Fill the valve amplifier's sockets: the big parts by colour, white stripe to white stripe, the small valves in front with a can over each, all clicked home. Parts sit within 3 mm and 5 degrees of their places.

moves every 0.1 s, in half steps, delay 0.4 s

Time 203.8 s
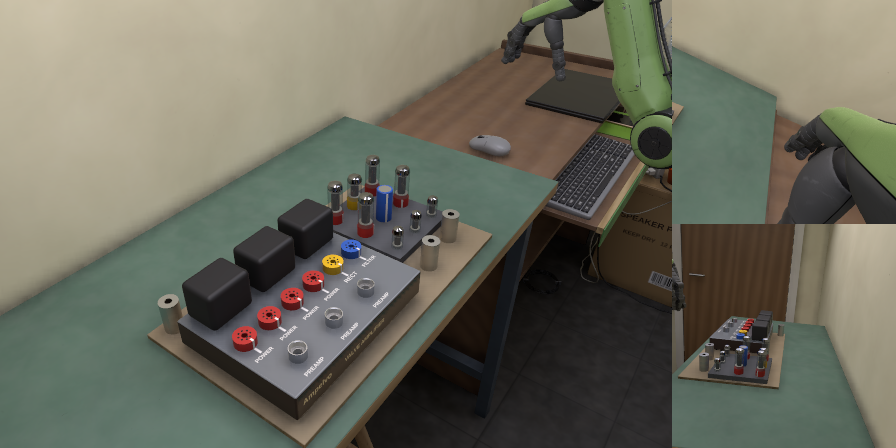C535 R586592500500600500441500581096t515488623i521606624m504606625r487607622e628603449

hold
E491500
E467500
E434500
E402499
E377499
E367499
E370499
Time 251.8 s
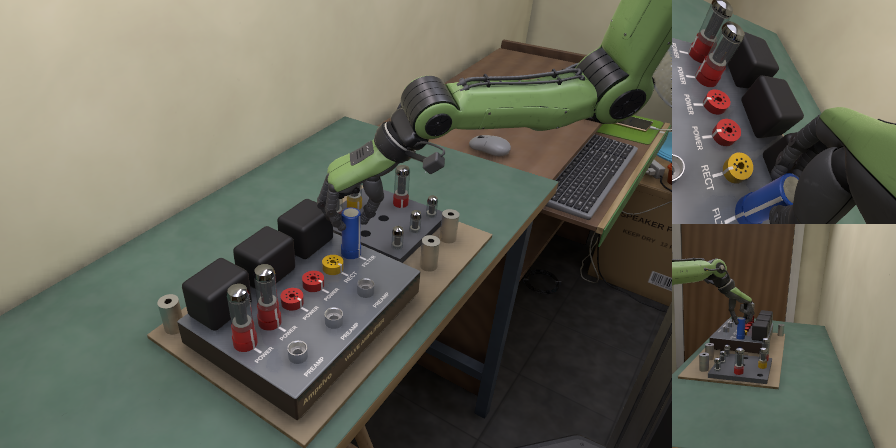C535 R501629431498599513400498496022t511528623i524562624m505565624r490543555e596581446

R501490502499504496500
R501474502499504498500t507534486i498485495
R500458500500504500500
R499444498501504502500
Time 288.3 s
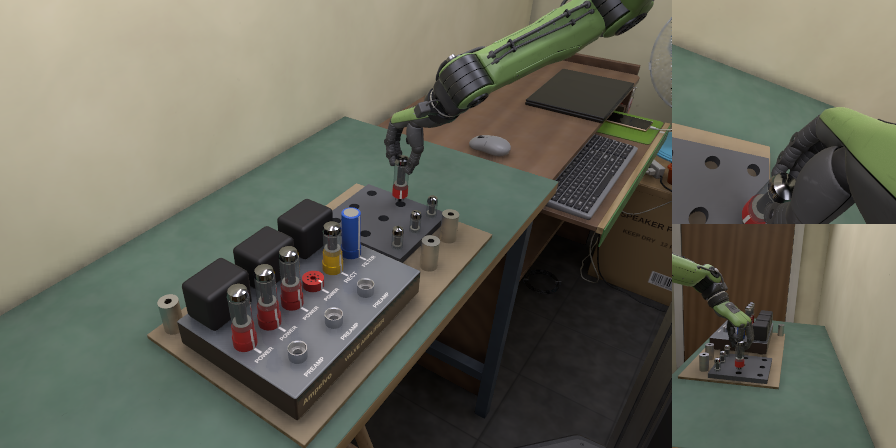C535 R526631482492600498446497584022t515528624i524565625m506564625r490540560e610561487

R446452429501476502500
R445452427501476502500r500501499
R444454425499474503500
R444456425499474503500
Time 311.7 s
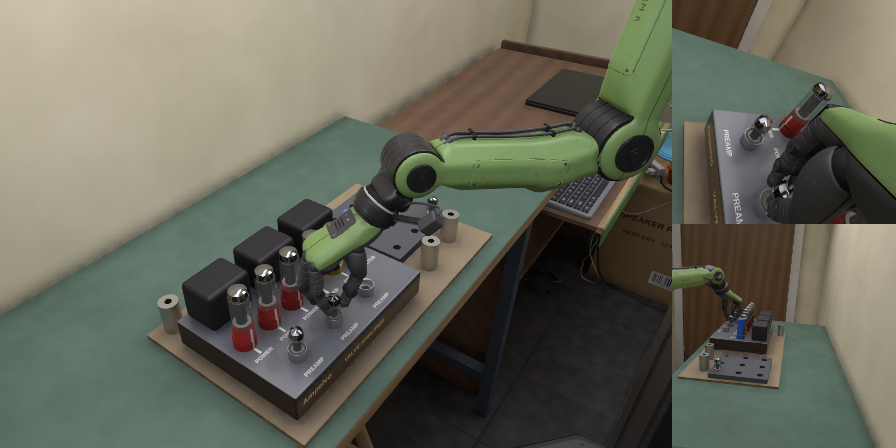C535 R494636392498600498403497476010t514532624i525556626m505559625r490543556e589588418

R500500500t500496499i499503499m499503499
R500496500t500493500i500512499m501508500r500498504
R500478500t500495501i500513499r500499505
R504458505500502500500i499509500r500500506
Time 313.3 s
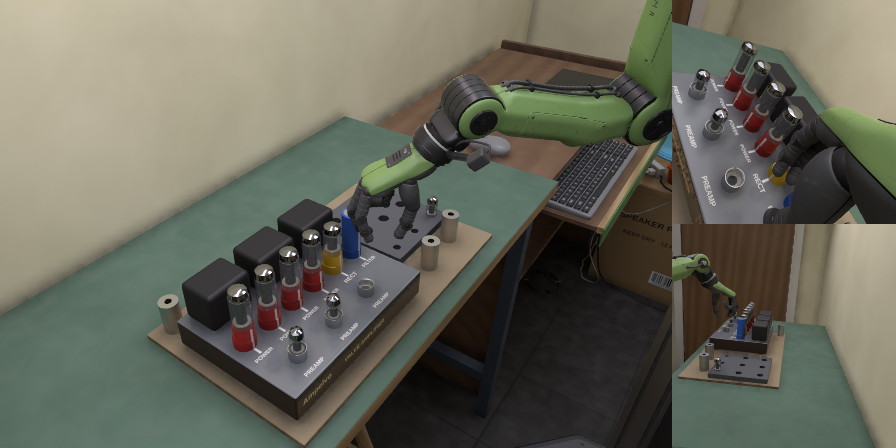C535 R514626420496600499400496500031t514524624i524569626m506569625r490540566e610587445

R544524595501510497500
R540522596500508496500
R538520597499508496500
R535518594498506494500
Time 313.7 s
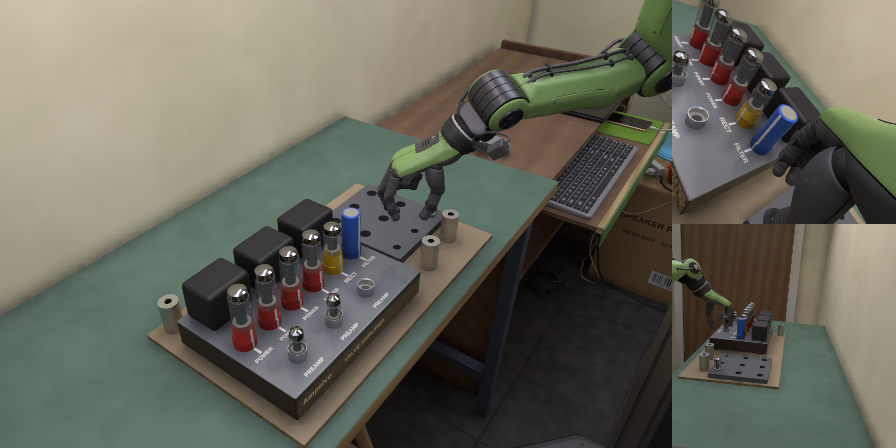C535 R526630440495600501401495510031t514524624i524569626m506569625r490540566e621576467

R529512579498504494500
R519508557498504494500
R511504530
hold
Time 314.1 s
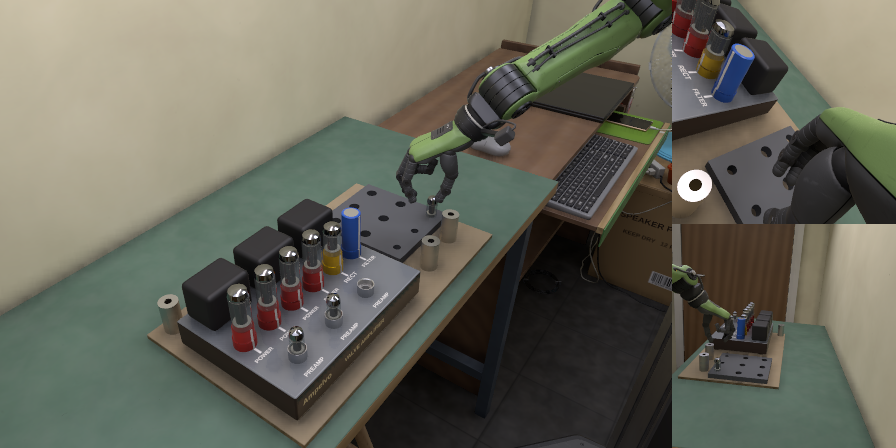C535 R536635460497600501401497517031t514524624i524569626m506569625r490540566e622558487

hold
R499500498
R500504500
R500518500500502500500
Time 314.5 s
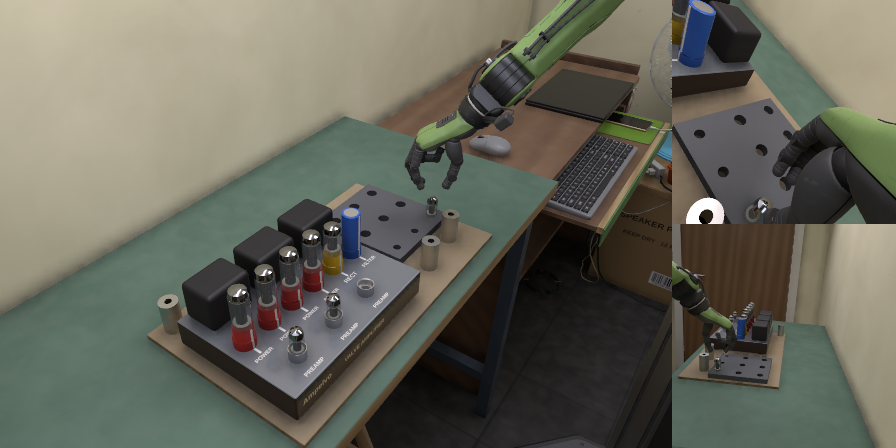C535 R540637473501600499402501519031t514524624i524569626m506569625r490540566e618546497

R500532500501502502500t501503500i500498500m500498500
R499538498501502502500t501504499i500496499m500498499
R499536498t500503500i500495500m500497500
R499528498500502500500t500504500i500494500m500495500
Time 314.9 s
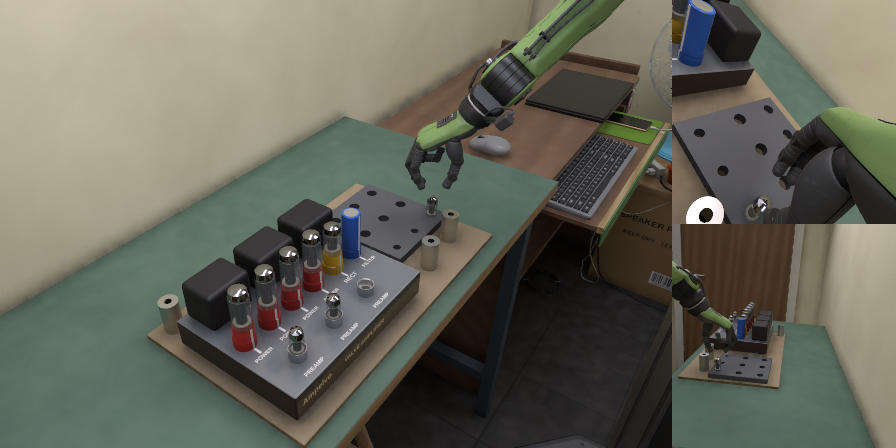C535 R540638473501600500402501519031t514524624i524569626m506569625r490540566e619547496

R500522500
R498512501t500503500i500494500m500495500
Rt500503500i500494500m500495500
Rt500503500i500494500m500495500
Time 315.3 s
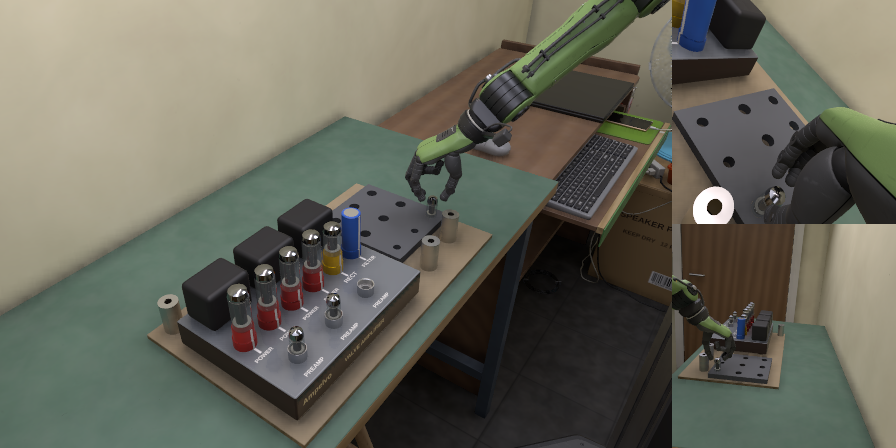C535 R540645473500600500402500521025t515527624i524566625m506567625r490540566e622555490

Rt500499500i500499499m500495500
Rt500503499i500497499m500499499
Rt501509498i499496498m500498498r500500499
Rt501513497i499494499m500497498r500500497
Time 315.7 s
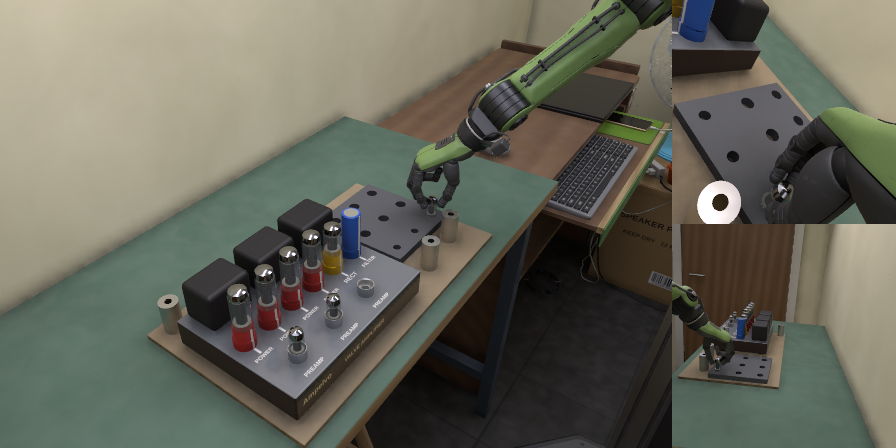C535 R540648473500600500402500521017t515530624i524560626m506562625r490540566e623558487

Rt501510498i499495499m500497499
Rm500496499r500500497
R500500500i499494498r500500497
R500496500t501509498m499495498
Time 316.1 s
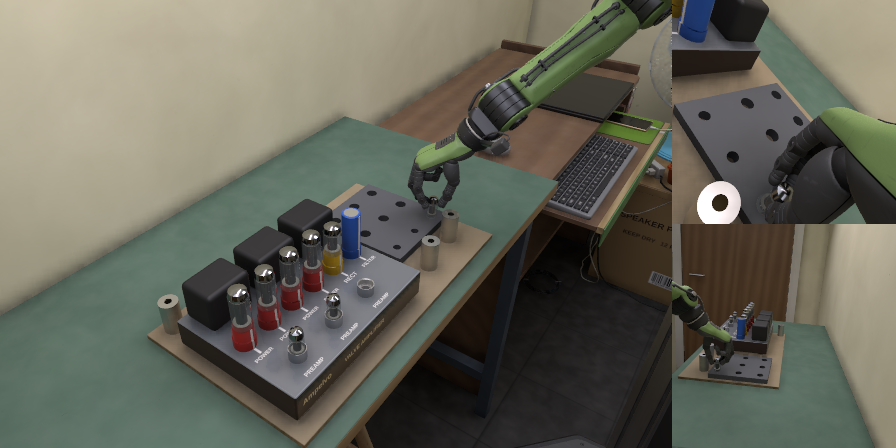C535 R540648473500600500402500521015t515529624i524558626m506560625r490540566e623558487

R498480494502498499500t502510497r500500497
R494462483504496499500r500501497
R481460454504494500500t502511497
R467466423503494503500i498494498r500501497
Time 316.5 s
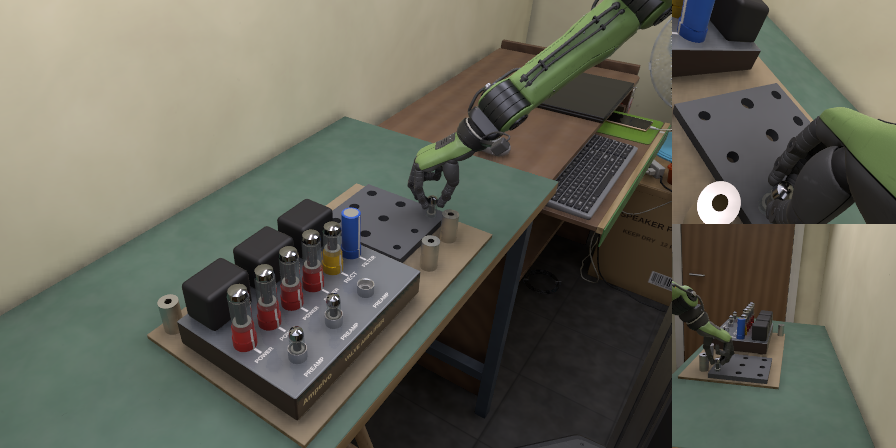C535 R540648473500600500402500521014t515531624i524558626m507560625r490540562e623558487

R461472406501494504500
R459476402501492504500r500501498
R459478402499490503500t501511497i499493498
R457478403498490501500m500495498r499502499
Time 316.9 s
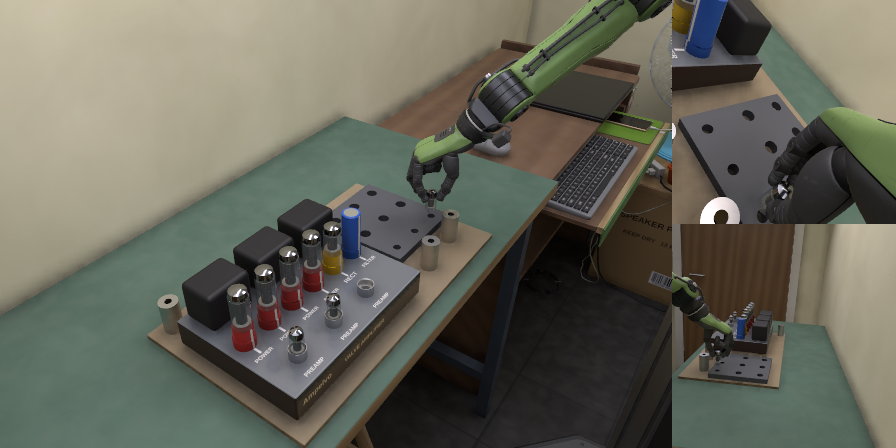C535 R538642469500600502402499519013t515531624i524558626m506560625r490541558e622557489

R457478403498488501500
R457480403497486499500t501512497
R454480404497486499500i498493497
R449480408496486500500
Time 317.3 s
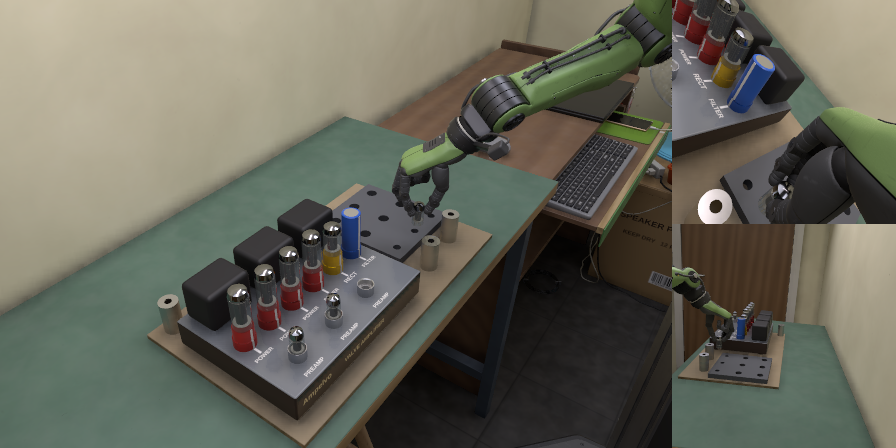C535 R529636448497600503401497513013t515531624i524558626m506560625r490542556e621572473

R444482412496484500500
R443486417497482497500
R451492431499484496500
R463498448501486497500
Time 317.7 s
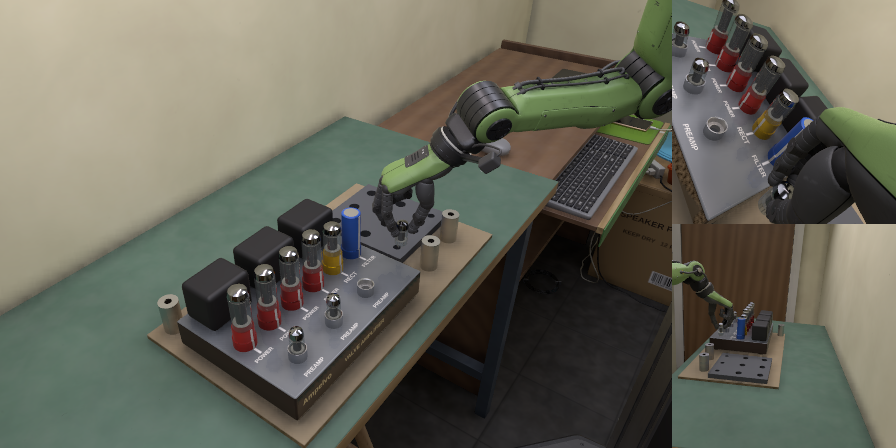C535 R520632428497600501400497504013t515531624i524557626m506560625r489544555e615584452

R481502471
R495500491500496500500
hold
hold
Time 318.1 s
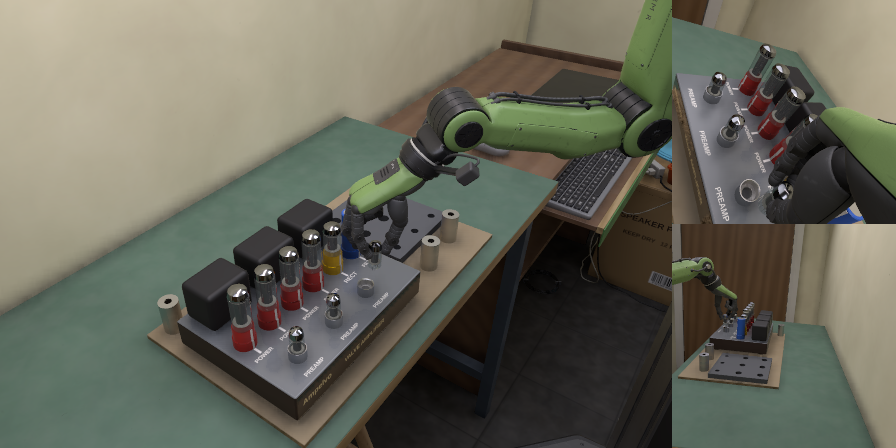C535 R508629411499600499400499492013t515531624i524557626m506560625r489544555e603589434

hold
hold
R500512500497506499500t502516495i498492497m500493497
R501522502495508498500i498491497
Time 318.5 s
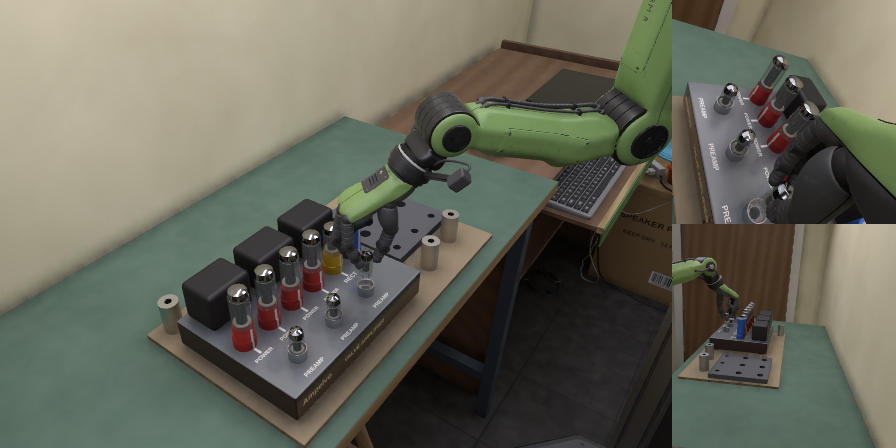C535 R506629407500600500401500488013t515531624i524557626m506560625r489544555e600589430

R501522504496506500500t502518495i498490497m500492497
R499516503
R500514500
R500514500
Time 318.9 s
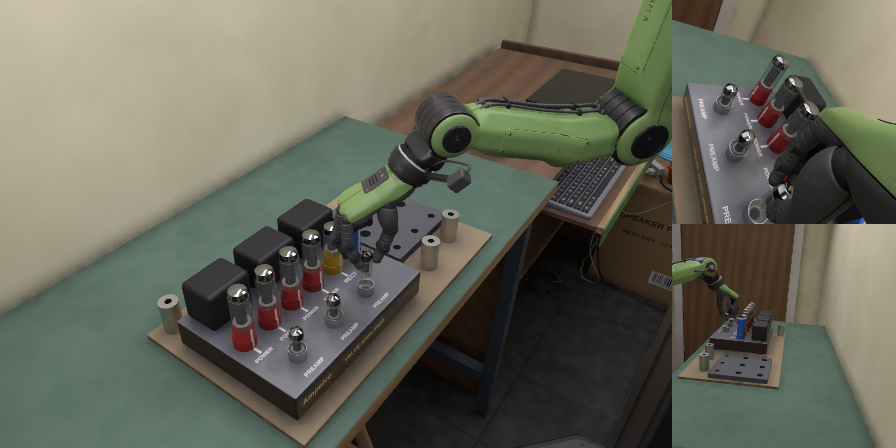C535 R505630407500600499401500489013t515531624i524557626m506560625r489544555e600589430

R502516499
R503516501
R504514500
R503512501
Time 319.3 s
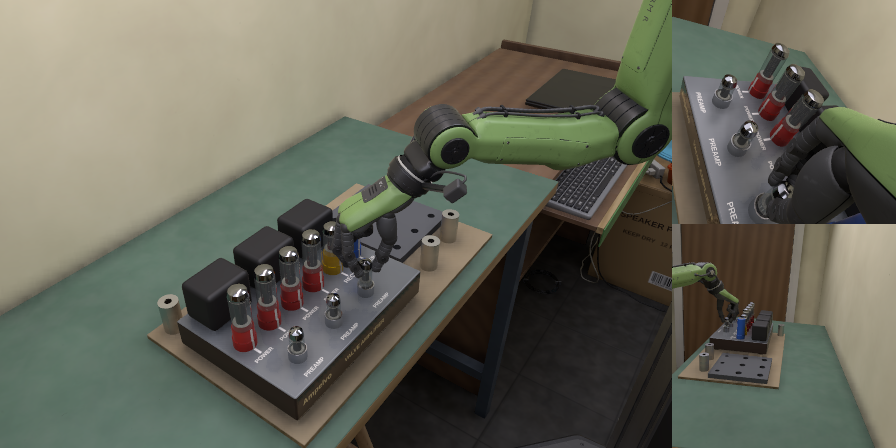C535 R505634408500600497400500492012t515532624i524557626m506560625r489544555e600589431

R501510502501500497500
hold
R503510501
R503512501t503520492i498488495m500490495
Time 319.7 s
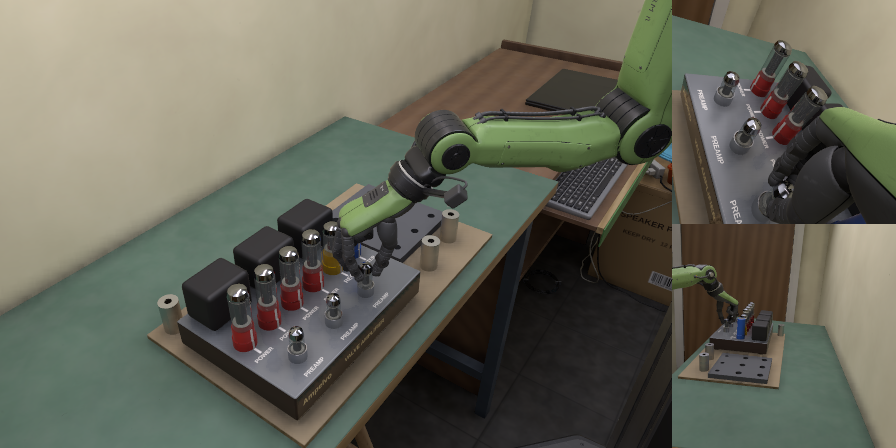C535 R506635407499600497400499492012t515532624i524557626m506560625r489544555e601589431

R503520501t504529488i497484493m499486493r500499501
R503528501t504530487i496484493m499485493
R503526501
hold
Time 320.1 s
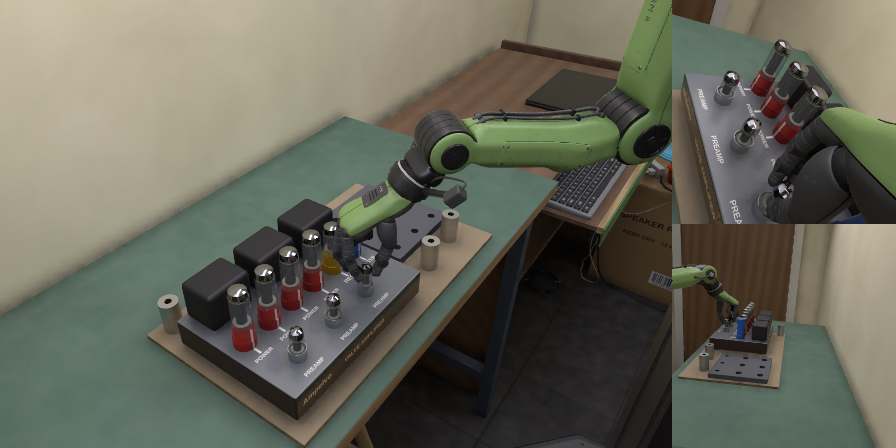C535 R506635407500600497400499492012t515532624i524557626m506559625r489544555e601589431

hold
R501510504
R501504504
R501500502
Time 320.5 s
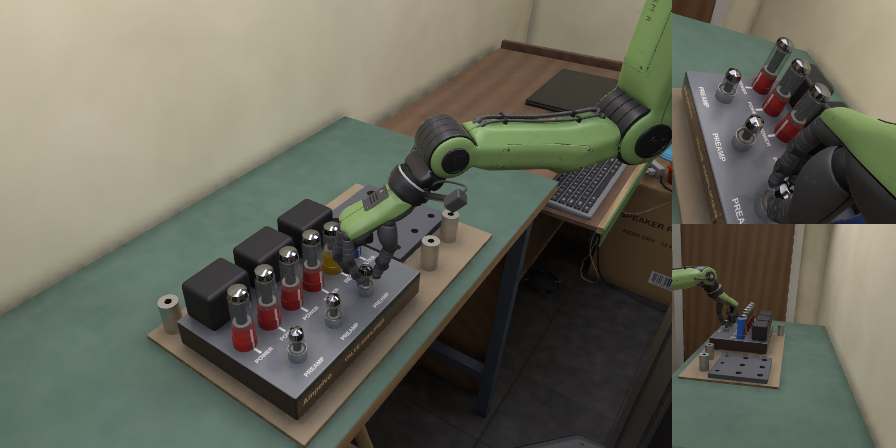C535 R506637407499600497400499492010t514532624i523556625m505559625r489543556e601589431

R501496502t503523492i499488495m501489495
Rt501508498i500496499m500496499
R501498502t500499500i500501500m500501500
Rt499498500i499502500m499502500
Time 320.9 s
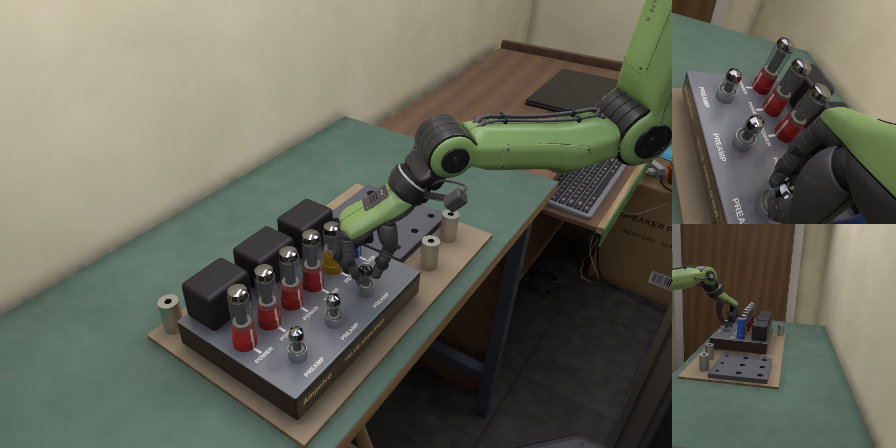C535 R506636407500600497400500492011t514532624i523556625m505559625r489543556e601589431

Rt500497500i499503500m500503500
Rt500496500i499504500m500504500
R500496500i499507500m500504500r500499503
R500480500t501490500i500516499m501512500r500499505
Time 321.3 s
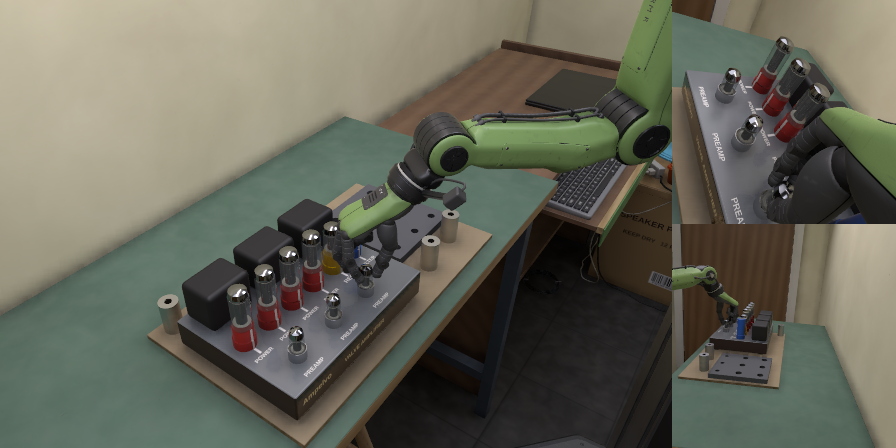C535 R506636407500600497400500492013t514531624i524557626m505560626r489543556e601589431

R503462503t501492500i500513499m501510500r501499505
R518452521500506504500i501508500r501499505
R536454544500512506500r501499505
R551478562502512506500m501501500r500499504
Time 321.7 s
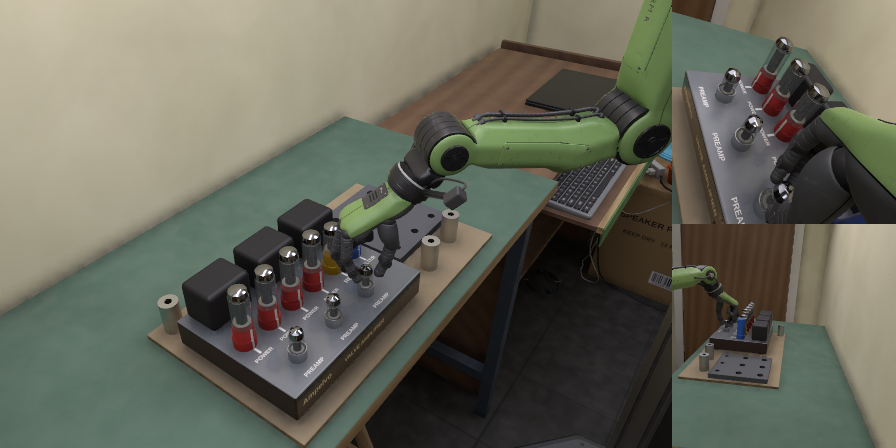C535 R506636408500600497400500492021t514527624i523562626m505564625r489542557e601589431

R561506573503512501500
R566522574504510500500
R566524574504508500500
R564526574503508501500
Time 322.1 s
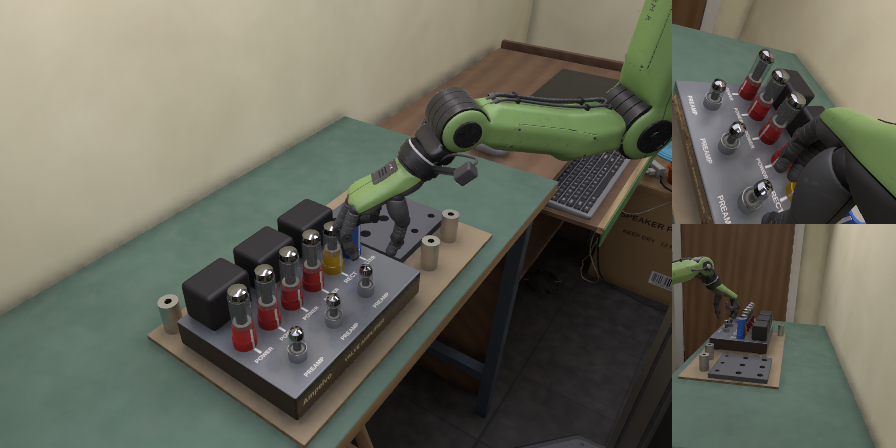C535 R509627412498600497400498496040t515520624i523575626m506574625r490541563e605589436

R562526575
R563524577502502499500
R562520579
R558518581501498497500
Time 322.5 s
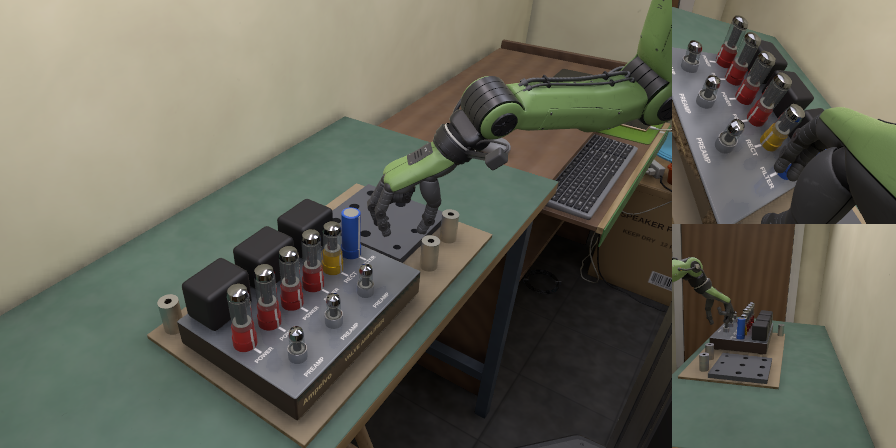C535 R523630428496600500400496503041t515519624i524574626m506575626r490540566e619583454

R551516579500494496500
R542512566498494494500
R530508546498496494500
R515504524
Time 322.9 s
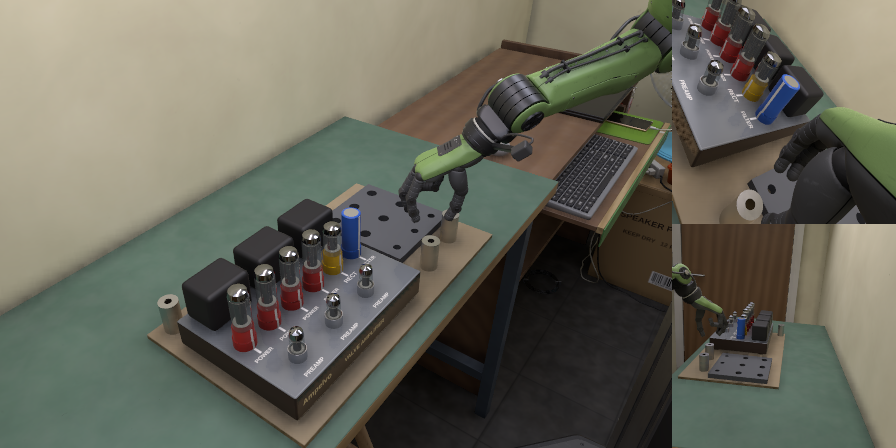C535 R537635444497600501400497506041t515519624i524574626m506575626r490540566e627568474

R505502507
hold
R500500500
R500502500
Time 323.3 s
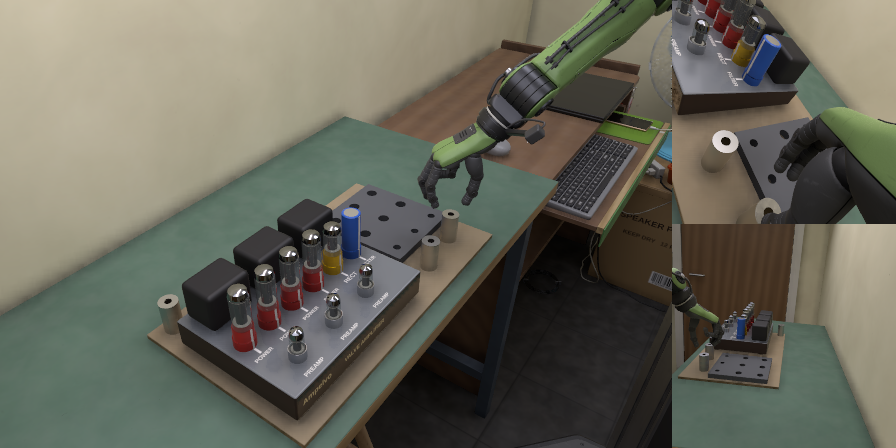C535 R546637459500600500400500502041t515519624i524574626m506575626r490540566e626552490

R501518502500502500500
R500534500500504500500i500499500m500499500
R501538497500504500500t500505499i500497499m500497499
R501534497500504500500t500503500i500496500m500496500
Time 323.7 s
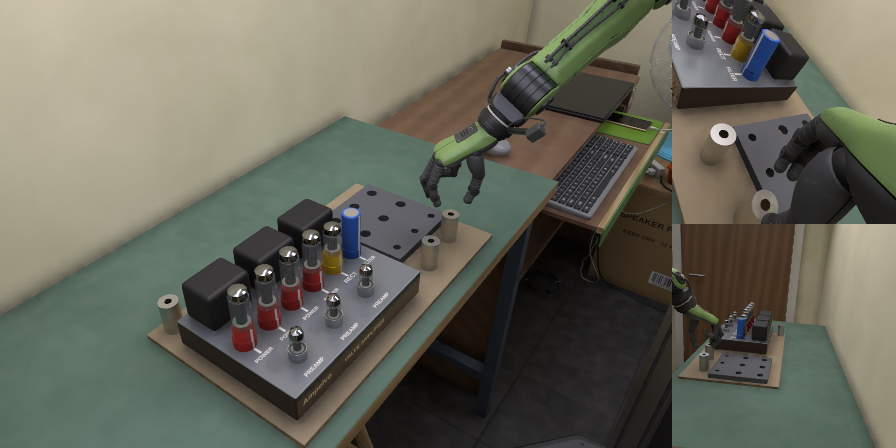C535 R547637459500600500400500502041t515519624i524574626m506575626r490540566e626551491

R500530500t500504500i500495500m500495500
R498524501500502500500t500503500i500496500m500496500
R497512499t500503500i500495500m500495500
Rt500503500i500495500m500495500
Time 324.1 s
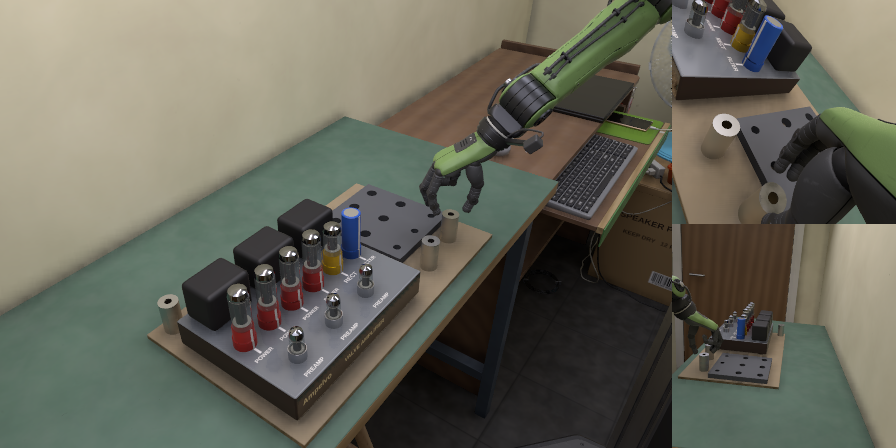C535 R547643460500600500400500504039t515520624i524573625m506574625r490540566e629557486

Rt500503500i500495500m500495500
Rt500499500i500494500m500499500
Rt500504499i500498499m500498499
Rt501511498i499497499m500496498r500500498
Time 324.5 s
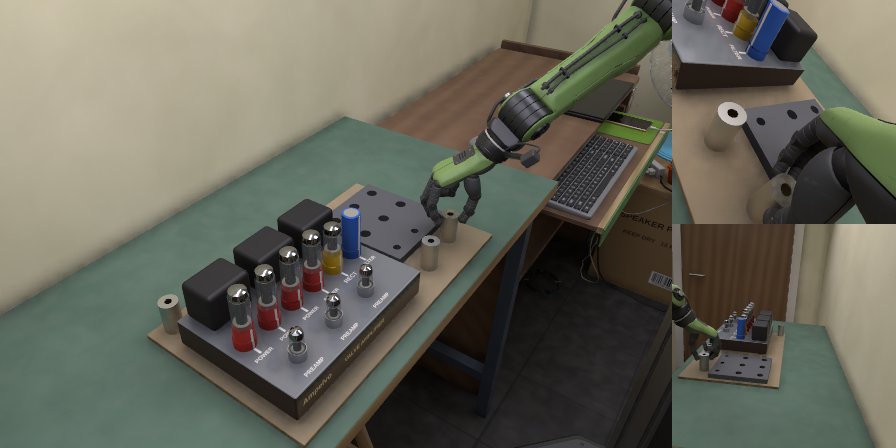C535 R547648460500600500400500506029t515524624i524568625m506568625r490540566e630561482

Rt501515497i499497498m500495498r500500497
Rt501510498m500496499
R500496500t501510498i499494499m500495499r500500497
R500476500500498500500m499494498r500500497
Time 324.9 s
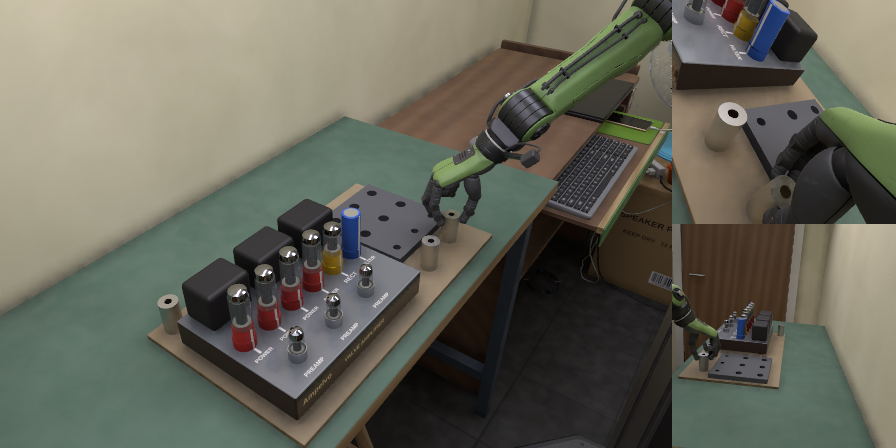C535 R547648459500600500400500506027t515523624i524564626m506565625r490540566e630561482

R497452497500496500500
R480440480504498500500t500511497r500500497
R461440457509502501500
R447442439508504504500t500512497i500494498r500501497
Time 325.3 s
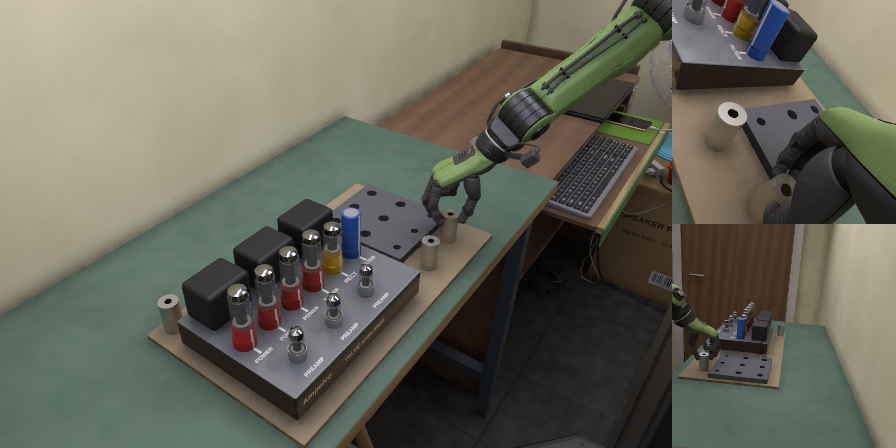C535 R547648460500600500400500506025t515526624i524565625m507565625r490540563e630561482

R440446426504502505500
R438454421502502506500r500501498
R440458420499500503500i499494498m500494498r500501499
R442462419498498501500t501513497r500501499
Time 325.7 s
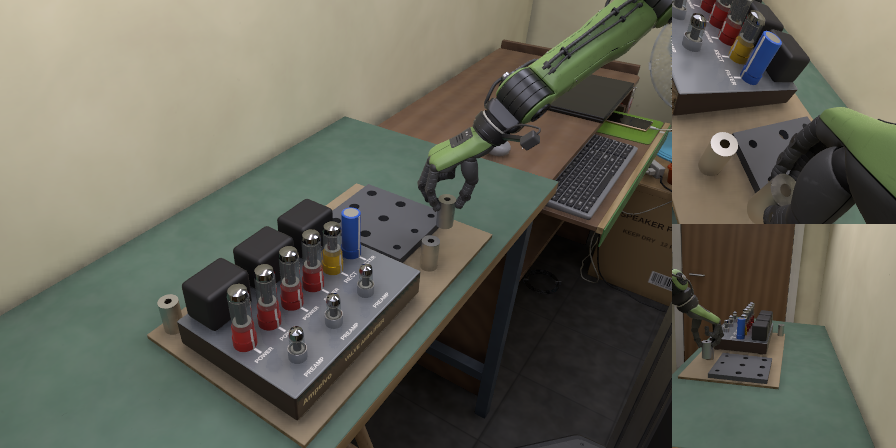C535 R543637456500600503400500505024t515526624i523565626m506565625r490540559e627558485

R440462418496494501500r500502499
R437462417496490501500
R437462417496488500500m500493498
R438472419495486498500i499493498
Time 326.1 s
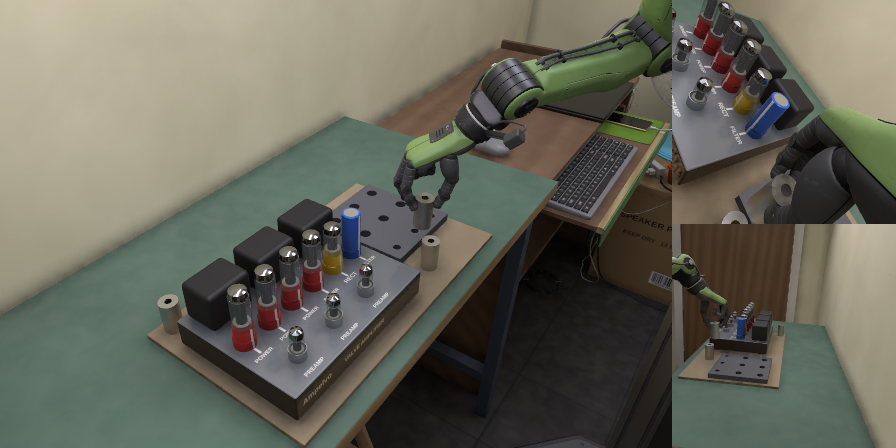C535 R530626439497600505400496506024t515526624i524564625m506565625r490542557e622574469

R439484422495486498500
R452504439497486497500
R469522458498488494500
R486520480
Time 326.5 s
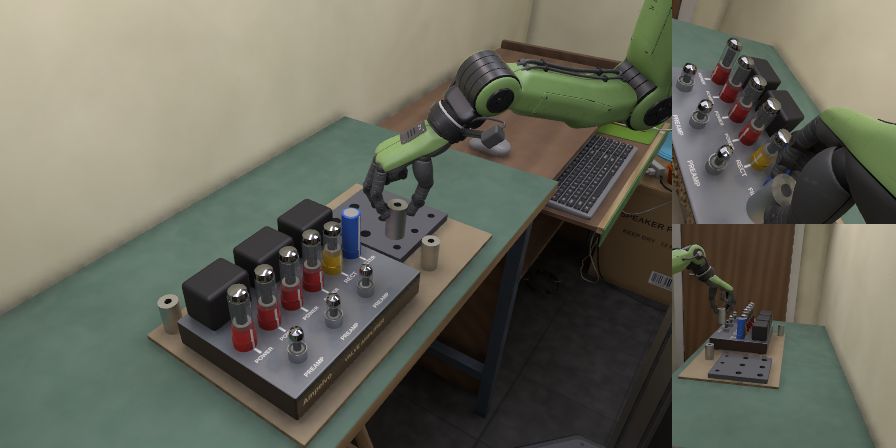C535 R516618422496600502400496500024t515526624i524564625m506565625r490544556e610586447

R497508493
R502502499
R502500499500500500500
R500504500t501515496m500493497
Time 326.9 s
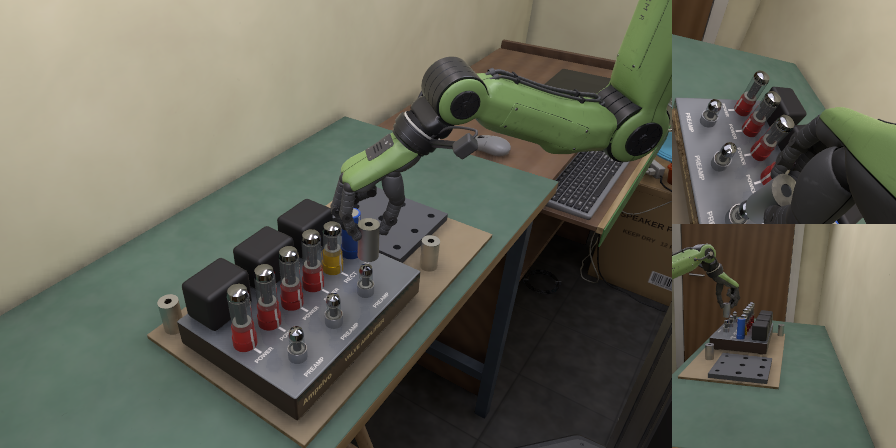C535 R506618408499600500400499490024t515526624i524564625m506565625r490544556e598589432

R501524502501496504500t501516496i498492498m500492497
R504544500502492506500t501517496
R504546500
R502536499501498502500
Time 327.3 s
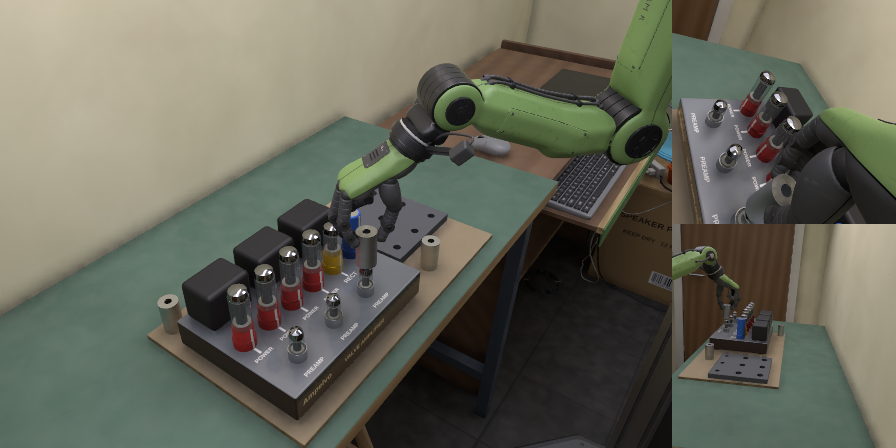C535 R506619408500600500401500490024t515526624i524564625m506565625r490544556e598589431

R500524500
R500516500
R500510500
R500510500
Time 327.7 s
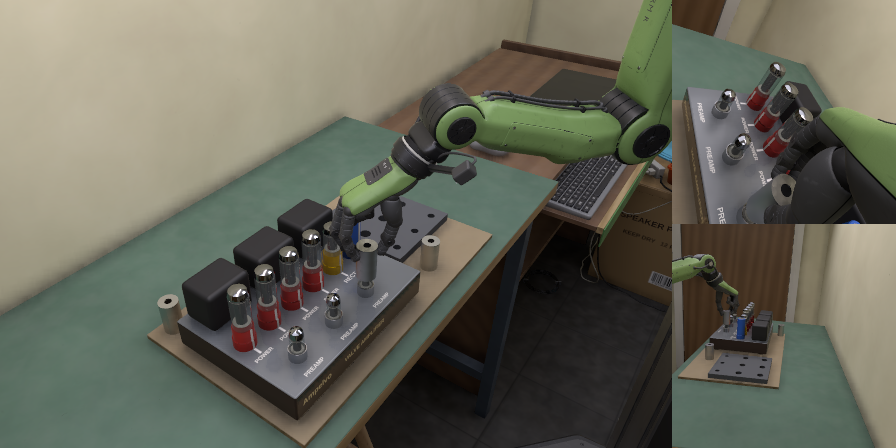C535 R506627408497600501401498486024t515526624i523564625m506565625r490544556e601589431

R500510500
R500512500
R500514500
R500512500500498500500
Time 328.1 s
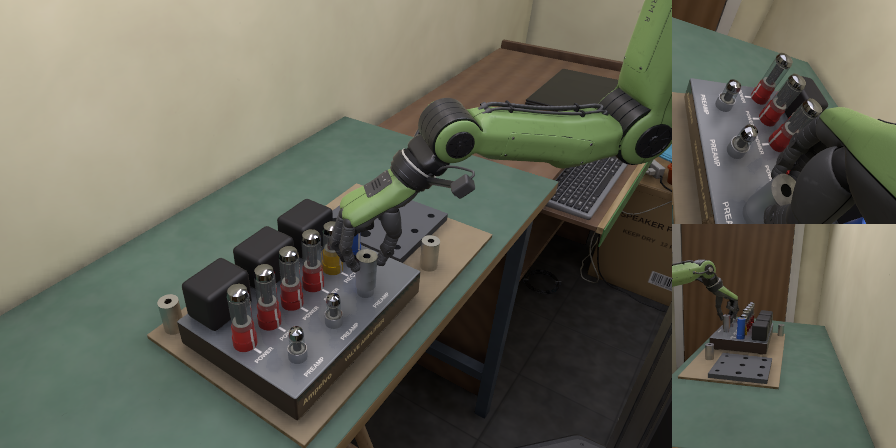C535 R506631408497600501401497486024t515526624i523564625m506565625r490544556e602589431

R500506500
hold
R500502500500500500500
hold
